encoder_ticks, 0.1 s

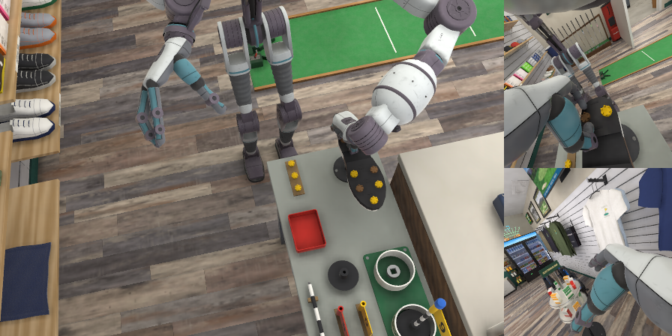R joints -3 141 26 124 -124 62 -14, 700 -286 1490, 80 22 -56, 36 -92 17, 119, tips 21 -14 152, 30 130 154, 6 130 155. L joints 78 41 -84 97 107 -99 -113, 520 154 930, -4 -1 -100, 98 17 -4, 20, tips 24 -30 134, 25 -87 135, 8 -55 93. Torso joints 548. Base. Camera 1260 -233 2255, -48 5 -88, 25 97 -8
2019,3652,2340,3455,640,2749,1883,119,21,-14,152,30,130,154,6,130,155,2941,2518,1091,3156,3271,925,760,20,24,-30,134,25,-87,135,8,-55,93,548,0,0,2048

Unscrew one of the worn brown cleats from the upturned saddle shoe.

2019,3652,2340,3455,641,2749,1883,119,21,-14,152,30,130,154,6,130,155,2940,2517,1086,3155,3268,932,757,20,24,-30,134,25,-87,136,8,-55,93,548,0,0,2048
